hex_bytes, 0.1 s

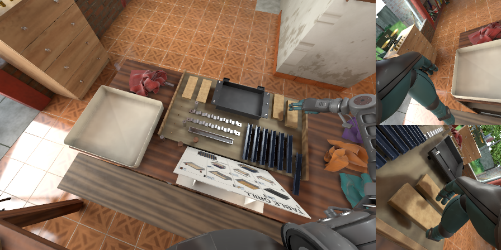R 602 651 350, 11 94 33, -95 0 30, 67, tips 15 6 124, 24 88 125, 6 88 125, -9 40 66. L -528 335 73, 0 100 0, 26 0 -97, 96, tips 15 12 123, 21 -106 124, 4 -106 125, -13 -107 122. Base. Head -15 68. Camera 1562, 0 93 37, 100 0 0

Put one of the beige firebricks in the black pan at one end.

82A80685C8008008004CB800800800800800800800800800800800800800800800800800800000800800800800800800800800800800800800800800800800800
